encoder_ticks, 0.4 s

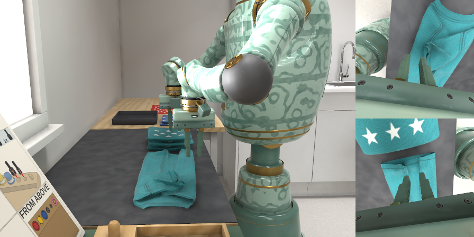R joints 40 29 -66 123 97 -135 37, 307 -98 912, 0 0 -100, -100 0 0, 21. L joints 46 53 -78 136 87 -111 26, 267 197 908, -1 0 -100, 100 1 -1, 20. Torso joints 403. Base. Camera 349 1079 1180, -4 -98 -20, -100 4 -1
2503,2382,1294,3452,3147,517,2470,21,2576,2654,1157,3598,3039,790,2346,20,403,0,0,2048

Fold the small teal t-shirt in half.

2503,2381,1294,3450,3147,517,2470,21,2576,2655,1157,3597,3038,792,2343,20,403,-50,-46,2048
